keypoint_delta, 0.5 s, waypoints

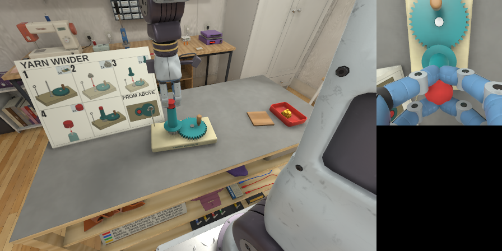R -55 283 403, 0 100 0, 21 0 -98, 0, tips 19 -5 144, 18 7 144, -18 7 144, -18 -7 144. Camera 450, 0 69 72, 100 0 0

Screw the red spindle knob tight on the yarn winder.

R501498499521501498476501504t499513494i500481491m500480490r500520490
